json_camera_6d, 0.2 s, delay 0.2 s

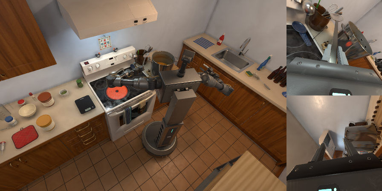R 751 -368 1823, -75 -65 5, -29 39 87, 60. L -10 -347 1739, 36 -44 82, 90 -7 -43, 21. Base. Camera 2302, 7 -63 -78
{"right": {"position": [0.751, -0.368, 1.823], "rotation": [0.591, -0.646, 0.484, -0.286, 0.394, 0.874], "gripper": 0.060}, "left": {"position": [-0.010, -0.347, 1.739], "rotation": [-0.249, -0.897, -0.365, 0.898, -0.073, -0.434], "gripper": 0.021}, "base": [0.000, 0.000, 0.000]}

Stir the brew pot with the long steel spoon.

{"right": {"position": [0.751, -0.368, 1.824], "rotation": [0.591, -0.645, 0.485, -0.285, 0.395, 0.873], "gripper": 0.060}, "left": {"position": [0.047, -0.433, 1.666], "rotation": [-0.401, -0.914, -0.060, 0.734, -0.282, -0.618], "gripper": 0.000}, "base": [0.000, 0.000, 0.001]}
